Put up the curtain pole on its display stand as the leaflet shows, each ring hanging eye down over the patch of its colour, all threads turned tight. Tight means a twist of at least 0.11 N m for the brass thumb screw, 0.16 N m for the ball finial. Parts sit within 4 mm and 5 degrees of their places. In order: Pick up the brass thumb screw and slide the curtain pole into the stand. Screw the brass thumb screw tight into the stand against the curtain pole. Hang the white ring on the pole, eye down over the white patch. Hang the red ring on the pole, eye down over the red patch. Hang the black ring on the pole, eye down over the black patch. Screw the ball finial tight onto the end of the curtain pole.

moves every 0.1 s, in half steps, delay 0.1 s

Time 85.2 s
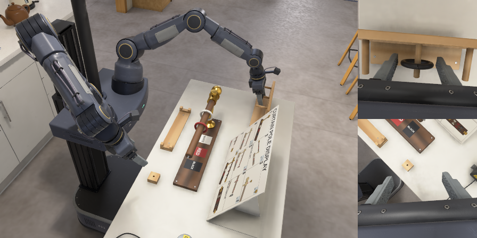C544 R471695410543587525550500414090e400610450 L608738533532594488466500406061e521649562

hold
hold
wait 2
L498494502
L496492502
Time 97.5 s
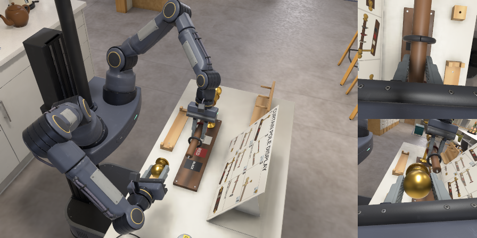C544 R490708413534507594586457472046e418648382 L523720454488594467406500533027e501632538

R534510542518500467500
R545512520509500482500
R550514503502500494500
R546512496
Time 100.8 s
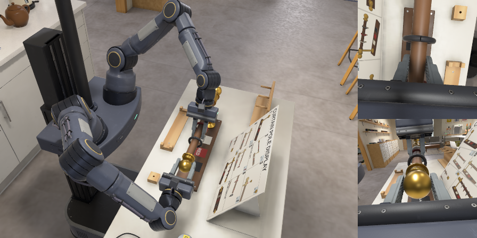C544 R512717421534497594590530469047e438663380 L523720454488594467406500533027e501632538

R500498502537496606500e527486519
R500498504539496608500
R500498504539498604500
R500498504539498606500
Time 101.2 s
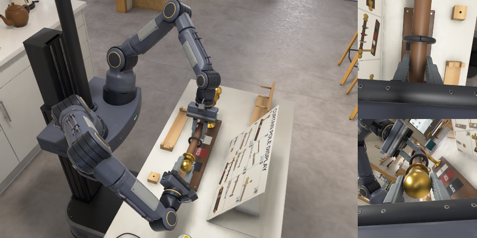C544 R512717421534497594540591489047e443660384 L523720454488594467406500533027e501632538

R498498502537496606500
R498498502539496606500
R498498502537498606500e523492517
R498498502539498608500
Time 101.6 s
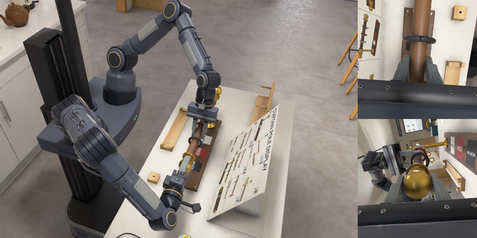C544 R512717421535497594472595514047e447658387 L523720454488594467406500534027e501632538

R498498502537498604500
R498498502539498606500
R500498502539498608500
R500498502541498608500e523498517
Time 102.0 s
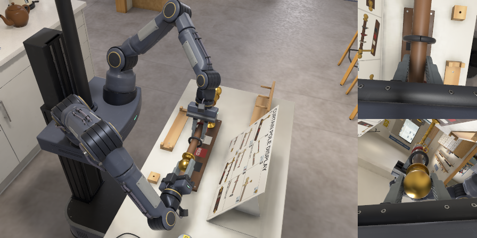C544 R512717421535497594412532534047e450656390 L523720454488594467406500533027e501632538

R498498502541498606500
R498498502539498606500
R498498502539498608500
R498498502539496608500
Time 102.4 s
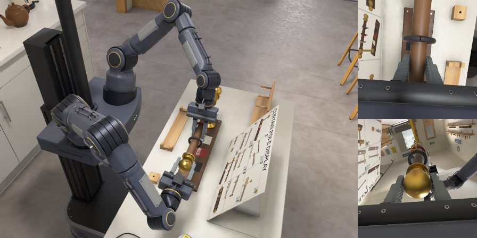C544 R512717421536497593414461532047e454655393 L523720454488594467406500534027e501632538

R498498502539496608500
R498498502539496608500
R498498502539498608500e510502506
R498498502539496606500
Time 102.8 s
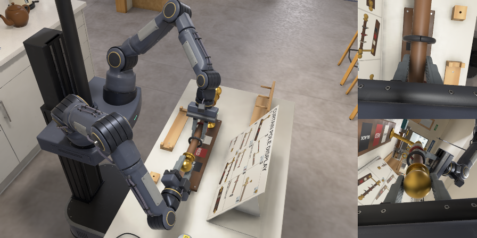C544 R512717421536498593479403506047e456654396 L523720454488594467406500533027e501632538

R498498502539496606500
R498498502537498602500
R500498502530498584500
R498498502523498561511
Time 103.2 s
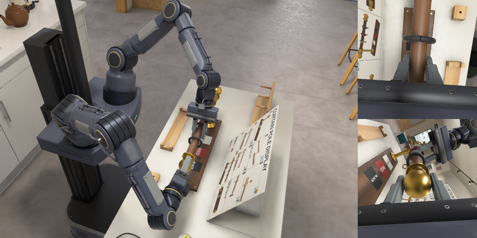C544 R512717421534499594544412483047e458654398 L524720454488594468406500533027e501632538

R498498502512498535500
hold
hold
R500498504498502496500
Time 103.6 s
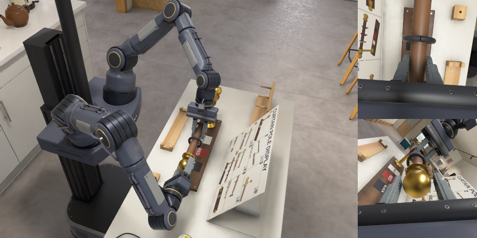C544 R512717421534499594552417480058e459654398 L523720454488594468406500534027e501632538

R500498504493502478500
R498498502484502453500
R498498502474502425500
R498498502465502402500
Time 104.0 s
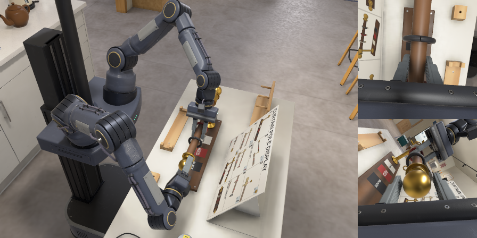C544 R512717421535498594523403489058e457654397 L523720454488594468406500534027e501632538

R498500502459502392500
R498500502460504390500
R500498502460504390500
R500498502461502392500e491508488
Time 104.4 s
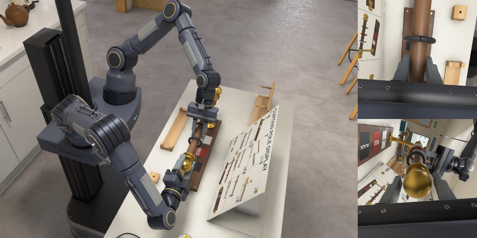C544 R512718421536498593448417518058e454655393 L523720454488594468406500534027e501632538

R500498502460502388500
R498498502462502390500
R498498502462504390500
R498498502461504392500
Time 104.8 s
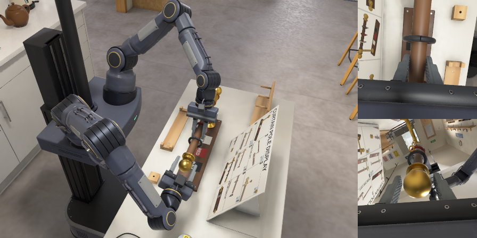C544 R512718421536497593407489535058e450656390 L523720454488594468406500534027e501632538

R498498504459504392500
R500498502460504390500e489508489
R500498502461502392500
R500498502460502390500
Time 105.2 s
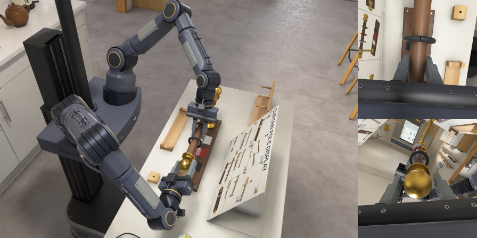C544 R512717421535496594431567528058e447658387 L523720454488594468406500534027e501632538

R498498502460502390500
R498496502460502390500
R498498502461504392500
R498498504461504392500
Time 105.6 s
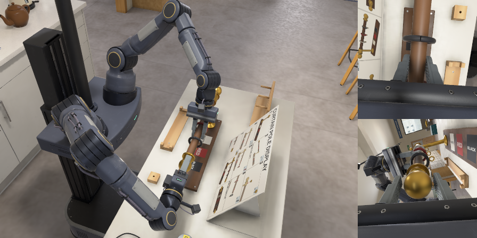C544 R512717421535497594503600503058e443660383 L523720454488594467406500534027e501632538

R498498504460502390500
R498498502461502394500
R498498502468502412500
R498498502477502439500e494508494
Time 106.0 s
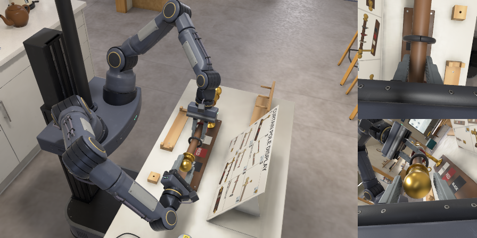C544 R512717421534497594573564476058e438664380 L523720454488594468406500534027e501632538

R498498504488502465500
hold
hold
hold
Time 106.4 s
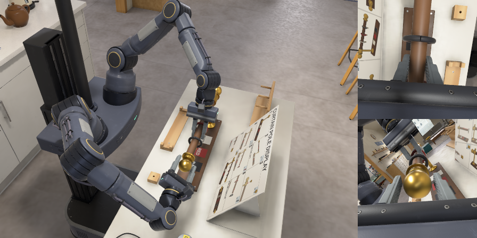C544 R512717421534497594578556473058e438664380 L523720454488594468406500534027e501632538

R500498502500500500485
hold
hold
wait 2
R498498502
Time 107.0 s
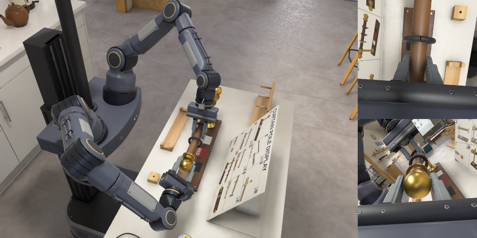C544 R512717421534497594578556473047e438664380 L523720454488594468406500534027e501632538

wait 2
R498498502503500512500
R498498502510498535500
R498498502521498561500
R500498502532498586500
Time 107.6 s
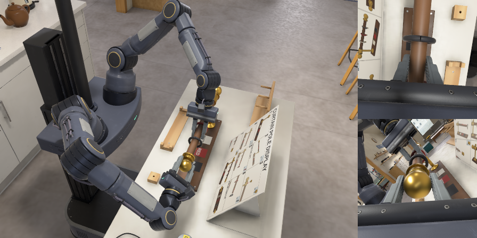C544 R512717421534497594563575479047e439663381 L523720454488594467406500534027e501632538

R498498502537498604500
R498498502539496608500
R498498502541496608500
R500498502540496610500
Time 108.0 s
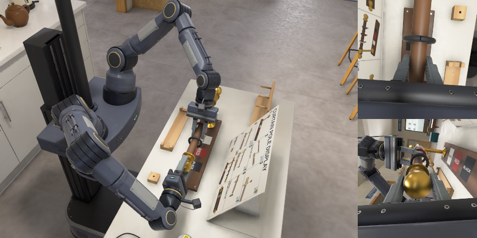C544 R512717421535497594500600503047e443660384 L523720454488594467406500534027e501632538

R498498504539498608500e525488519
R498498504539498608500
R498498504541498608500
R500498502540498610500
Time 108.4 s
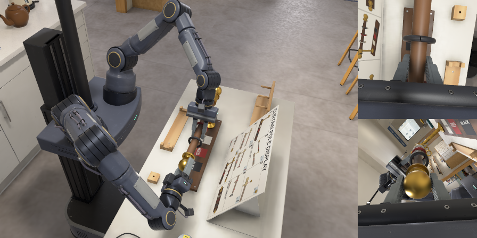C544 R512718421535497594424557530047e447657388 L523720454488594467406500534027e501632538

R500498502540498610500
R500498502540498610500
R498498504540498610500
R498498504539498608500
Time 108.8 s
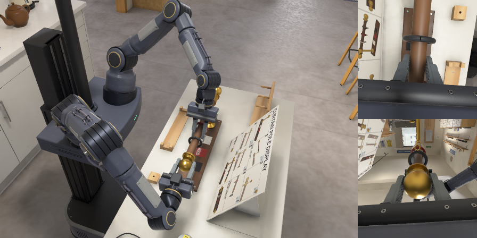C544 R512718421535497594409474533047e451656391 L524720454488594467406500533027e501632538

R498498504539498608500e521494519
R500498504538498610500
R500498504538496610500
R500498504538496610500
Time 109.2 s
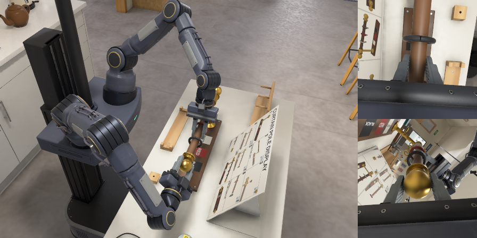C544 R512718421535498593450415517046e455655394 L524720454488594467406500533027e501632538

R498496504539498608500
R498496504540498610500
R500498504535498596500
R500498502528498576500e517504513
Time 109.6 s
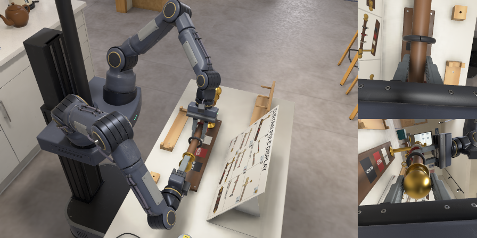C544 R512717421535499594533407486047e457654397 L524720454488594468406500533027e501632538

R500498504518498547511
R498498504507500520500
hold
hold
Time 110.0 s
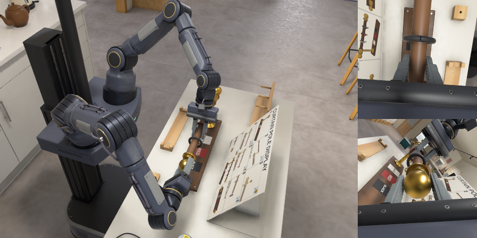C544 R512717421535499594553417480047e459654398 L523720454488594468406500534027e501632538

hold
R500498502
R500498502497500488500
R498498502490500465500
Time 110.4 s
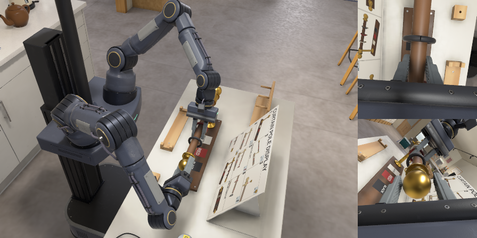C544 R512717421535499594550416480058e459654398 L523720454488594468406500534027e501632538

R498500502479502439500
R498500502468502412500
R498498502461502398500
R500498502460504390500
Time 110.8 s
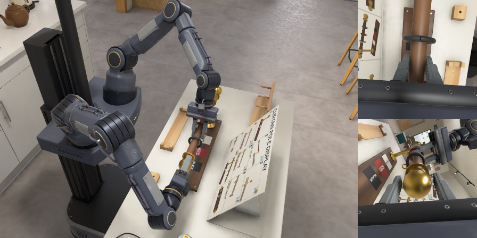C544 R512717421535498594504400496058e456654395 L523720454488594468406500534027e501632538

R498498502462504390500e487504487
R498498502461502392500
R498498502459502392500
R500498502461504392500
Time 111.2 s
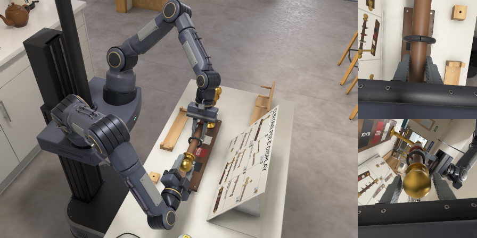C544 R512717421535498594431431524058e453655392 L523720454488594468406500534027e501632538

R500498502461504392500
R500498502460502390500
R498498502460502390500e491510488
R498498502462502390500
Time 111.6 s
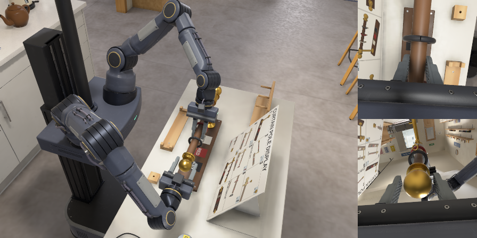C544 R512717421535497593407509535058e449656389 L523720454488594468406500534027e501632538

R498498504460502390500
R498498502460504390500
R498498502462504390500
R498498502461502392500
